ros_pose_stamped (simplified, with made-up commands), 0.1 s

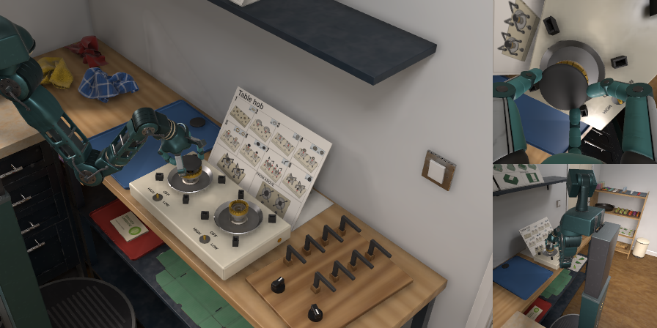R 418 -269 133, 17 -1 -99, -98 8 -17, 63, tips 0 -64 152, 24 14 135, -24 14 135. Base. Camera -404 -1516 1343, 51 59 -63, 76 -66 0
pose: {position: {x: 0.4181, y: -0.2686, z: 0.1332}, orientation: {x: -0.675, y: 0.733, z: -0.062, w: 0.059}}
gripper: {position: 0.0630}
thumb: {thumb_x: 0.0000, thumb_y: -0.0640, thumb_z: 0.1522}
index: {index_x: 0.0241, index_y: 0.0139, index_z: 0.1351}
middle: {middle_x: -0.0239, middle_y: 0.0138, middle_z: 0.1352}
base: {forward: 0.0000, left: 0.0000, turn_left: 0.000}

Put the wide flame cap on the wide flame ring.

pose: {position: {x: 0.4177, y: -0.2699, z: 0.1313}, orientation: {x: -0.675, y: 0.732, z: -0.066, w: 0.058}}
gripper: {position: 0.0482}
thumb: {thumb_x: 0.0000, thumb_y: -0.0427, thumb_z: 0.1512}
index: {index_x: 0.0131, index_y: 0.0075, index_z: 0.1296}
middle: {middle_x: -0.0129, middle_y: 0.0078, middle_z: 0.1299}
base: {forward: 0.0001, left: 0.0000, turn_left: 0.000}
